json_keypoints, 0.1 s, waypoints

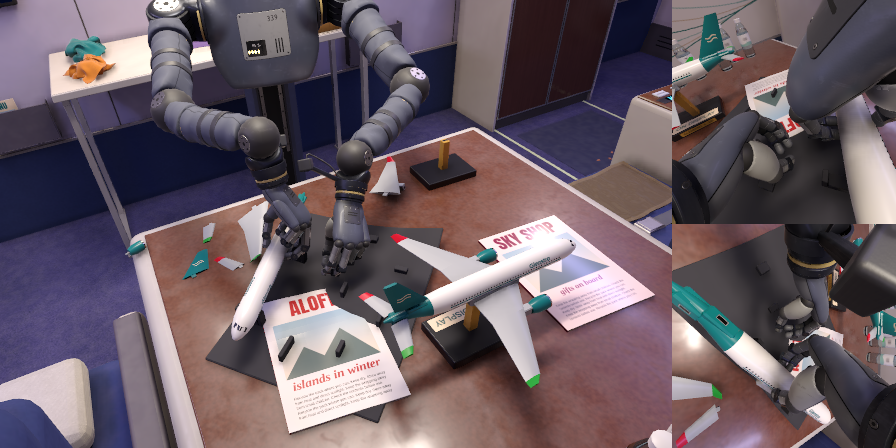R 688 -60 813, 8 -46 -88, 43 82 -39, 31, tips 13 23 124, 24 69 126, 5 68 126, -10 43 55, -22 42 50. L 707 29 758, 3 -41 -91, -100 -3 -2, 9, tips 16 -36 123, 23 -61 125, 6 -58 122, -10 -41 62, -22 -40 56. Base. Camera 1431 -60 1444, -77 12 -62, 20 98 -7
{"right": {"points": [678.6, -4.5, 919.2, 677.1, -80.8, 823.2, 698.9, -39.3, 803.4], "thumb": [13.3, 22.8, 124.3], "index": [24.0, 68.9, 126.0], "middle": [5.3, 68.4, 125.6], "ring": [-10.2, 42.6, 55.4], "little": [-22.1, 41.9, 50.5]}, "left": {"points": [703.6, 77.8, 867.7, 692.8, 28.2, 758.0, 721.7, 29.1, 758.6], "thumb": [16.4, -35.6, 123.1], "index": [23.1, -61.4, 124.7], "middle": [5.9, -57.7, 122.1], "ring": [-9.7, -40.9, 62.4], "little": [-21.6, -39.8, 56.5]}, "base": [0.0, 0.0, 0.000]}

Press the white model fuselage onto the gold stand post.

{"right": {"points": [676.5, -12.2, 931.0, 677.0, -82.5, 832.0, 693.0, -52.8, 817.7], "thumb": [20.2, 58.2, 111.5], "index": [21.3, 48.0, 119.0], "middle": [4.6, 48.2, 115.5], "ring": [-10.4, 42.8, 55.2], "little": [-21.7, 41.9, 50.4]}, "left": {"points": [702.5, 76.8, 857.7, 687.6, 27.9, 747.8, 721.4, 28.9, 747.9], "thumb": [15.1, -32.3, 124.2], "index": [23.2, -61.5, 124.7], "middle": [6.0, -60.8, 124.2], "ring": [-9.7, -40.9, 63.6], "little": [-21.4, -39.8, 57.1]}}
